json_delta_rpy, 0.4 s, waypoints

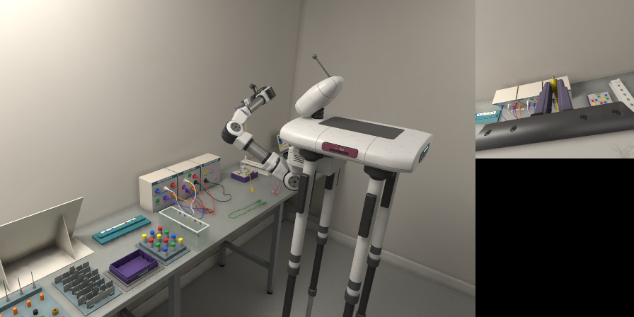R 743 -216 542, 86 -1 -51, -1 -100 0, 12. Base. Camera -394 1360 966, 54 -76 -35, -80 -60 6

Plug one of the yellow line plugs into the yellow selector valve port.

{"arm": {"position": {"x": 94.1, "y": 61.2, "z": -117.4}, "rotation": {"roll": -0.2, "pitch": 4.8, "yaw": -0.1}, "grip": 0.00}}
